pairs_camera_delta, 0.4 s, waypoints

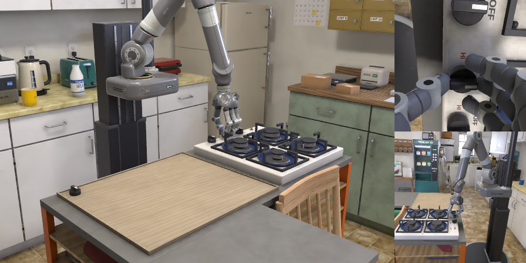R 126 -6 1940, 6 97 24, 70 13 -70, 30, tips 0 -24 176, 30 14 176, 0 30 179, -30 14 176. Base. Camera 645, 0 -96 -30

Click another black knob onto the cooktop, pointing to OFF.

position x=+0 y=+13 z=+4 grip=-15 thumb thumb_x=+0 thumb_y=+12 thumb_z=-3 index index_x=+0 index_y=-1 index_z=-1 middle middle_x=+0 middle_y=-21 middle_z=-7 ring ring_x=+0 ring_y=-1 ring_z=-1
